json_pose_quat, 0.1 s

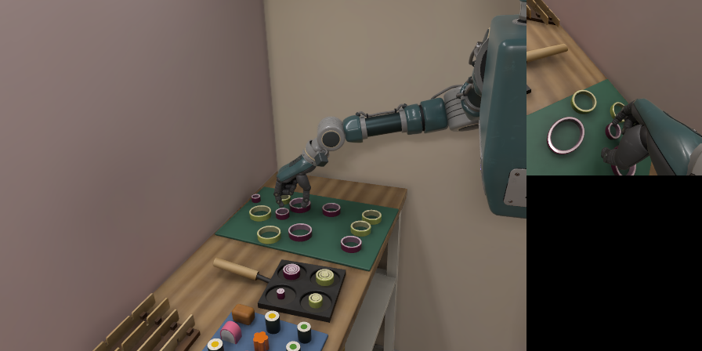R 526 -351 65, 2 0 -100, 98 22 2, 28, tips 15 17 125, 15 77 126, 6 44 74, -10 40 66, -21 39 60. Base. Camera 149 622 660, 38 -82 -43, -92 -38 -9
{"arm": {"position": [0.526, -0.351, 0.065], "rotation": [0.006, 0.625, 0.781, 0.005], "gripper": 0.028, "thumb": [0.015, 0.017, 0.125], "index": [0.015, 0.077, 0.126], "middle": [0.006, 0.044, 0.074], "ring": [-0.010, 0.040, 0.066], "little": [-0.021, 0.039, 0.060]}, "base": [0.000, 0.000, 0.000]}

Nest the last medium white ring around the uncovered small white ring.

{"arm": {"position": [0.553, -0.392, 0.061], "rotation": [0.005, 0.600, 0.800, 0.006], "gripper": 0.029}}
